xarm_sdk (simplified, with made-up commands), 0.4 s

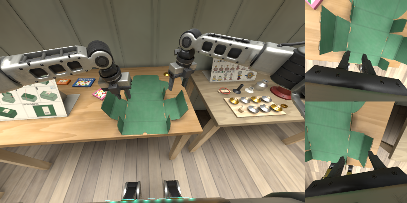R 515 -139 176, 0 4 -100, 40 -92 -4, 71. L 453 119 174, 17 -10 -98, -1 -100 9, 36. Base. Head -2 48. Camera 118 -2 510, 66 -2 -75, -3 -100 0
right.set_servo_cartesian([515.2, -138.6, 176.4, -177.5, -0.8, 23.6])
right.set_gripper_position(547)
left.set_servo_cartesian([452.7, 119.4, 174.2, 174.5, -10.1, 0.4])
left.set_gripper_position(277)
base.move(0.0, 0.0, 0.0)
head.move(-1.7, 48.5)

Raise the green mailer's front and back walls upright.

right.set_servo_cartesian([564.8, -125.3, 153.6, -179.7, -0.3, 60.4])
right.set_gripper_position(686)
left.set_servo_cartesian([372.0, 19.7, 146.5, 171.8, -24.1, 3.0])
left.set_gripper_position(83)
head.move(-1.8, 48.4)
